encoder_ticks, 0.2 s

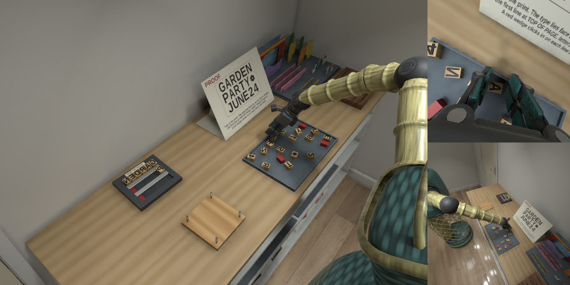R joints 137 55 -2 88 -31 -25 -40, 753 -672 71, 40 13 -91, 31 -95 0, 38. Torso joints 697. Base. Camera 124 343 1149, 50 -50 -71, -70 -71 1
3603,2676,2030,3048,1693,1763,1596,38,697,0,0,2048

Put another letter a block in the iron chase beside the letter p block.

3592,2681,2039,3044,1694,1766,1592,38,697,0,0,2048
